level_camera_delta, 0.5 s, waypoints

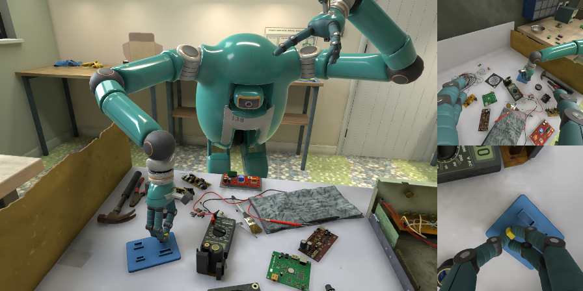R -130 489 532, 0 99 -13, -39 -12 -91, 0, tips 0 -9 145, 12 11 147, -12 4 145. L 209 57 685, -59 56 -57, -68 3 73, 126, tips 0 75 145, 12 -74 147, -12 -74 147. Base. Camera 525, 1 41 91, 100 -2 0

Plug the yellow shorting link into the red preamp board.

R522454526497504500500t500524486i500475487m500485492 L500500500
